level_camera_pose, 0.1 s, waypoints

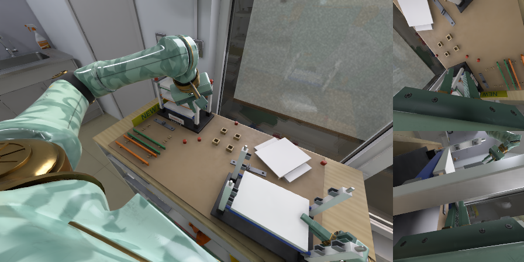R 340 518 125, -64 -1 77, 1 -100 0, 4. L 8 297 413, 24 91 35, -95 30 -12, 24. Base. Head 34 45. Camera 641, 0 71 71, 100 0 0
R585629281436499577501400500004 L502574353524591535405530488024 B500500500 E500500

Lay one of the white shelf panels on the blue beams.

R585631281435499576501400500000 L502574353523591535405529488024
